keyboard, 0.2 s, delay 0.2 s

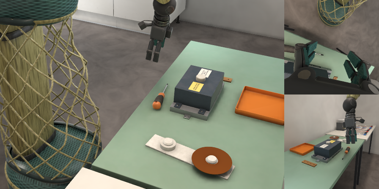R 75 725 1456, -10 97 24, 25 -21 95, 90. Camera 1701, 2 54 84, 100 -3 0

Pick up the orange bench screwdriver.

> d6 f10 s26 i5 q17 l4 x18
